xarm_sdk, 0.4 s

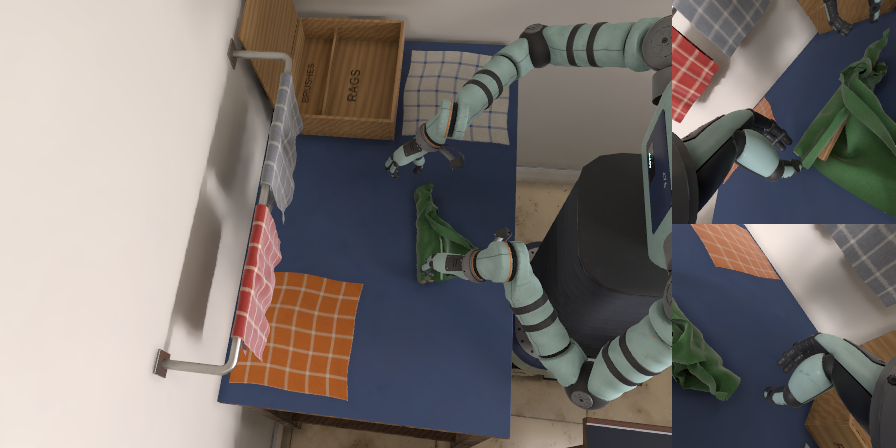R 555 -104 66, -1 0 -100, 97 25 -1, 32, tips 13 17 105, 18 62 105, 4 62 105. L 463 131 67, 11 -2 -99, -99 7 -11, 23, tips 13 -22 104, 17 -57 105, 3 -57 105. Base. Camera 519 560 1364, 13 -37 -92, -99 -12 -9
right.set_servo_cartesian([554.9, -103.8, 65.7, -179.6, -0.1, 104.6])
right.set_gripper_position(338)
right.move_thumb(12.8, 17.0, 104.6)
right.move_index(17.8, 61.8, 105.2)
right.move_middle(3.6, 61.5, 105.2)
left.set_servo_cartesian([462.7, 131.3, 67.5, -173.4, -0.8, -94.0])
left.set_gripper_position(240)
left.move_thumb(12.7, -21.6, 104.3)
left.move_index(17.5, -56.9, 105.0)
left.move_middle(3.4, -57.2, 105.1)
base.move(0.0, 0.0, 0.0)

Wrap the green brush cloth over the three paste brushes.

right.set_servo_cartesian([554.9, -103.8, 65.7, -179.6, -0.2, 104.6])
right.set_gripper_position(339)
right.move_thumb(13.0, 16.7, 104.6)
right.move_index(17.8, 61.5, 105.8)
right.move_middle(3.6, 61.3, 105.8)
left.set_servo_cartesian([459.7, 122.0, 50.7, -176.9, 0.0, -85.7])
left.set_gripper_position(244)
left.move_thumb(12.8, -22.1, 104.6)
left.move_index(18.3, -57.2, 105.5)
left.move_middle(3.4, -57.0, 105.1)
base.move(-0.1, -0.2, 0.0)
